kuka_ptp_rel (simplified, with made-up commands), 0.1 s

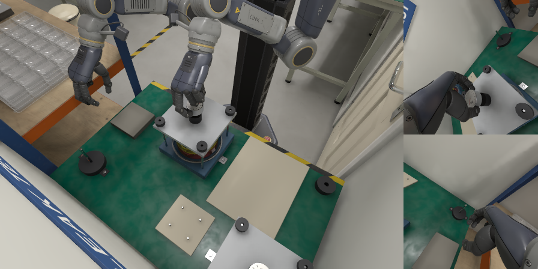R joints -12 19 21 94 3 -76 -7, 537 -205 173, 0 9 -100, 100 -1 0, 37, tips 15 21 124, 24 73 125, 6 73 125, -10 40 66, -22 39 60. L joints -22 16 -16 105 -25 -95 21, 444 55 208, 0 24 -97, -100 9 2, 37, tips 14 -19 124, 24 -70 125, 7 -71 125, -10 -43 56, -22 -42 50. Torso joints 718. Base. Camera 761 304 691, -44 -32 -84, -56 83 -2

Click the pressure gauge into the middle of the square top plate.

R: GRIP(37.6)
L: PTP_REL {A1 -0.01, A2 0.25, A3 0.03, A4 -0.23, A5 0.07, A6 -0.01, A7 -0.01}
L: GRIP(21.4)
